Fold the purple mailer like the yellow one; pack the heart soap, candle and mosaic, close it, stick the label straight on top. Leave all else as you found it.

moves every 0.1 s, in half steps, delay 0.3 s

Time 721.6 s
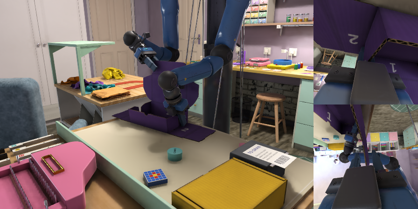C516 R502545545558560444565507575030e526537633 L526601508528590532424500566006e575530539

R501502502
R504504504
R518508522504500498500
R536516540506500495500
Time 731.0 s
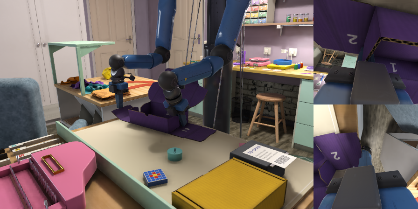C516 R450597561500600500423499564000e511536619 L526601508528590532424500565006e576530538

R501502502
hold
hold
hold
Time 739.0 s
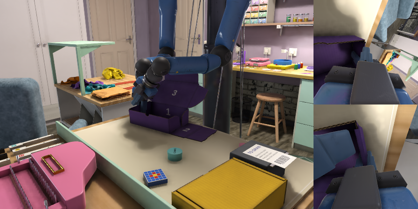C516 R479599536490599489423499564012e518536620 L471580524446575538442434547000e576531544

L501518502
L501532502498500501500
L500536500
L501532502
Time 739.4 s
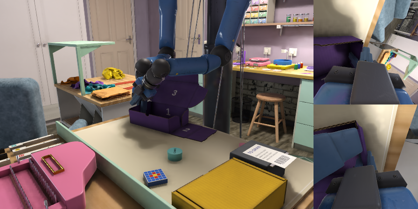C516 R479599536490599489423499564012e518536620 L471581525444573539443432546000e576531544

L500530500
hold
hold
R503518505499500498509 L501542502
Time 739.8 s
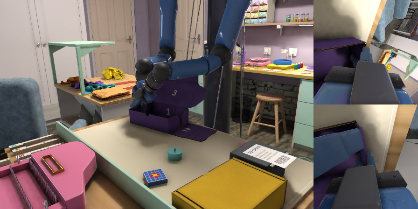C516 R479599536490599489423499564012e518536619 L470584525443572540445430546000e576531544

L501550502
R497504499500500500500 L499504498499500498510
L497504499499500498505
R496504500500500500509 L493504499
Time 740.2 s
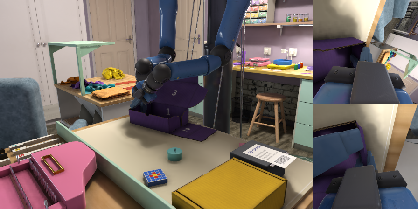C516 R479599536490599489423499564012e518536619 L470584525442571541446429545000e575531543

R502502504
hold
L504506504
L504512503496498497500
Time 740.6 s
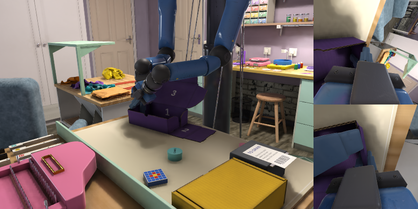C516 R478599536490599489423499564013e518536619 L470584525442570542446429545000e576531543

L506520504496498496500
L507528505496498496500
L509534504495498494500
R501502502499500498509
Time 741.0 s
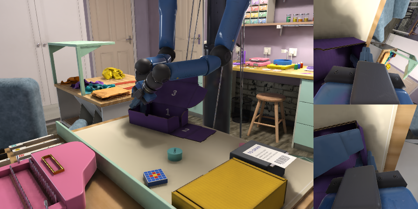C516 R478599536490599489423499564013e518536619 L470584525443571540445430545000e576531543

hold
L508534507
hold
hold
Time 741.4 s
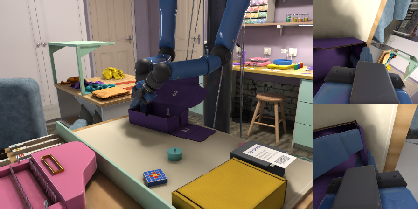C516 R478599536490599489423500564013e518536619 L470584525442572539444430545000e576531544

hold
hold
R501502502502500499490 L509518504
L509500504
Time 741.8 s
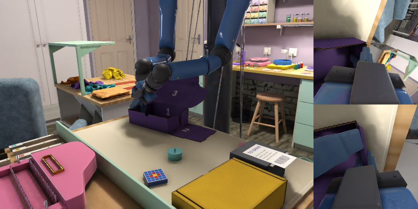C516 R478599536490599489423500564014e518536619 L470584525442572539444430545000e576531544

L511484504
L506468499
L506478499
hold
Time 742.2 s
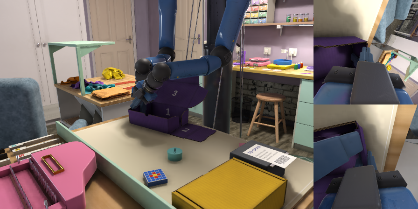C516 R478599536490599489423499564014e518536619 L471584525444573539443432545000e577532544

L504500503
L501500502
hold
hold
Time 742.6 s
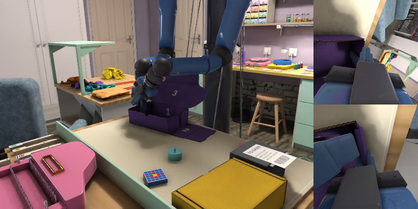C516 R478599536491599489423500564013e518536619 L472580525444574538442433546000e577532545

hold
hold
R504502503 L504500503
R506502504 L504500504
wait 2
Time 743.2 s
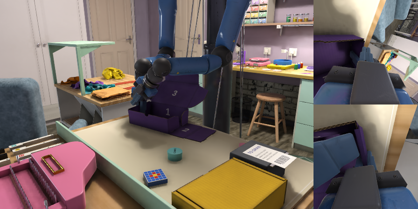C516 R478599536491599489423500564013e518536619 L472580525444574538442433546000e577532545

hold
L496512502
L492524502501502502500
L494526501
L497522499
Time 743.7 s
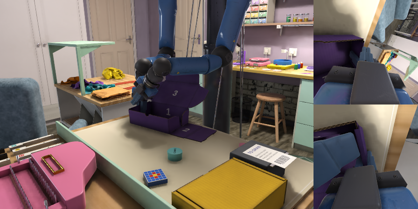C516 R479599536491599489423500564013e518536620 L472580525444574538442433546000e578532545

L501522502
L502524504
L502526504
hold
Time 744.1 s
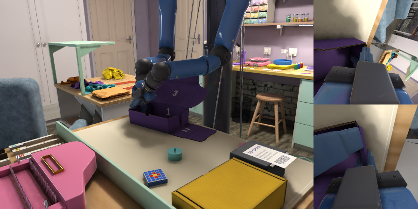C516 R479599536491599489423500564013e518536620 L470584525444573539444432546000e576531544

hold
R502502504500500500509 L502536504
L502546504
L504550503
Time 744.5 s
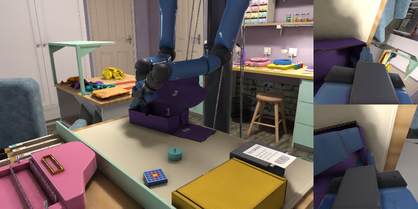C516 R479599536491599489423500564013e518536619 L470584525443572540445431546000e575531543

R504502503502500499509 L502550504
R496504500500500500500 L497504499500500500500
hold
hold
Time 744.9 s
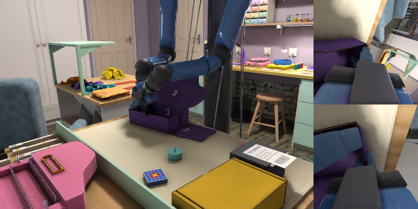C516 R479599536490599489423500564014e518536619 L470585524442571541445429545000e575531543

hold
hold
hold
L506512504496498496500
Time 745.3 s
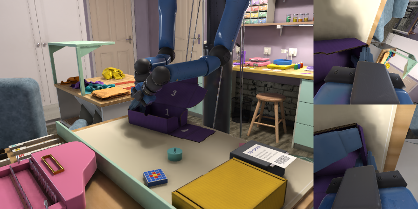C516 R478599536490599489423500564014e518536619 L469585524442570542446429544000e575531543

L507520505492498493500
L507520505
L507520505
hold
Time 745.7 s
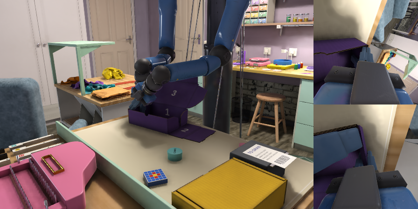C516 R478599536490599489423500564014e518536619 L470585524442571540445430545001e575531543

hold
R503504501500500500530 L507500505497500495500
L512480501
L525460483
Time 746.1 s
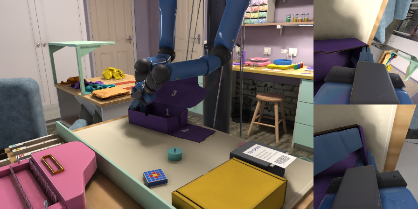C516 R478599536490599489423499564014e518536619 L470585524443572539444431546001e575531543

L546458468
L549470464
R503494501499500498500 L546484468
R501470502497500495500 L549494469496500496500
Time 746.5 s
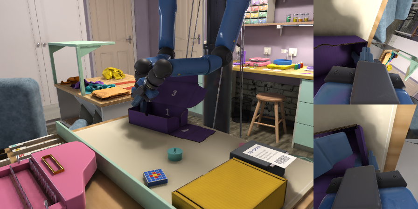C516 R478599536490599489423499564027e518536619 L474580522444574538443433547000e577532544

R503444501496498488500 L556498465492500488500
R510424497494498483500 L571498458488500481500
R522420487492498479460 L586498448484502477500
R552454465493496477460 L593500444484502477500
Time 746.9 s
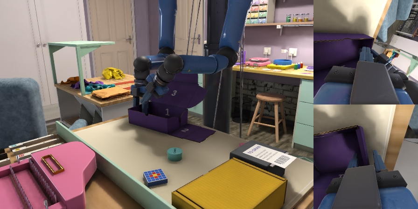C516 R478594536493599488423503564044e518536619 L485576513446576536441435548000e583533544

R577498444493496477460 L595500444484500477500
R582534441493498477500 L594500442484500477500
R571554449493498477500 L594500442483502475500
R548568467492498479469 L594504446483502475500
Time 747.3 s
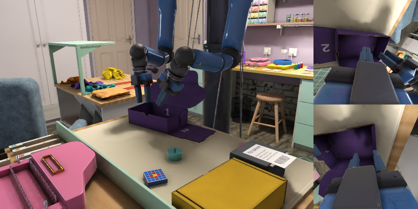C516 R486582530510598483423518562044e516536617 L503576502460587528432451555000e587534544

R525568483492500484500 L596508450483500475500
R513554494495500489500 L597514453483500475500
R508538498497500495500 L597520458484502477500
R505530502 L598524460482502478500
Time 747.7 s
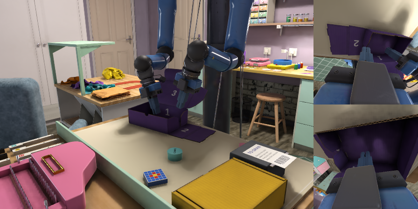C516 R499594520525594478427533559000e515535611 L524576489476596516425471560000e590535543

R504526503 L595528461482500478500
R501516502 L572538470487500482500
R502512504500500500500 L546550481492502488500
L522560491
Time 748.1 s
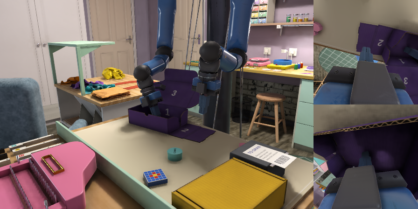C516 R500602519529593477428537559000e515534610 L545580479493600504422492563000e594535546

L505566497
L500564500499500498500
L501554502
L501532502
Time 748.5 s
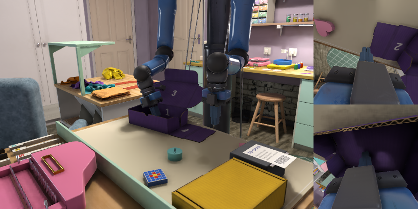C516 R500602519529593476428538558000e514534610 L554591475500600499423500563000e597536548

hold
hold
hold
hold
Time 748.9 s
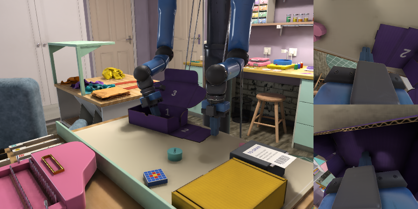C516 R500602519529593476428538558000e514534610 L554600476501600499423501563000e597536548

hold
L502502499
L501502497
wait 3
L494510501
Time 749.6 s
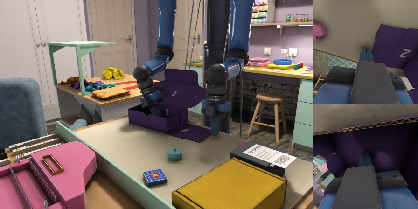C516 R500602519529593476428538558000e514534610 L554600475501600499423501563000e597536548

L489516501501500502500
L489516501503502501500
L487512502
L487508506
L491504509
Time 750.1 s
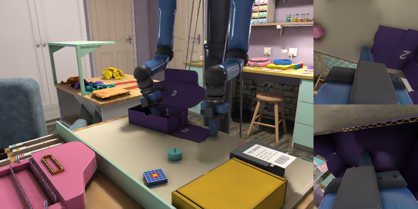C516 R500602519529593476428538558000e514534610 L552602475500600499423501563000e596536547

hold
L498500505501500502500
L496488506
L495476507
